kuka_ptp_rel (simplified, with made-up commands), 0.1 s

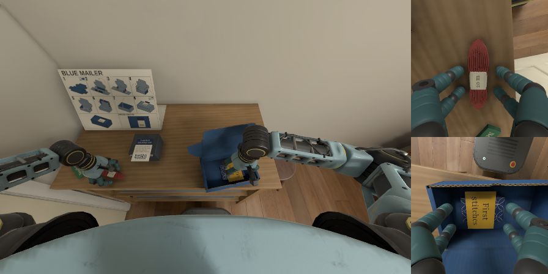R joints 50 50 -77 134 59 -94 -21, 303 -132 891, 0 0 -100, -18 98 0, 78, tips 19 -47 131, 19 47 131, -19 47 131, -19 -47 131. L joints 52 94 -91 115 74 -53 14, 305 429 814, 0 0 -100, -98 22 0, 46, tips 19 31 131, 19 -31 131, -19 -32 131, -19 31 131. Torso joints 740. Base. Head 0 58. Camera 120 0 1425, 53 0 -85, 0 -100 0

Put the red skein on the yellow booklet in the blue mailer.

R: PTP_REL {A1 -0.26, A2 4.55, A3 1.34, A4 0.43, A5 1.19, A6 1.95, A7 -2.73}
R: GRIP(79.2)
L: GRIP(37.2)
L: SET_thumb({thumb_x 0.0, thumb_y -1.1, thumb_z 0.0})
L: SET_index({index_x 0.0, index_y 0.9, index_z 0.0})
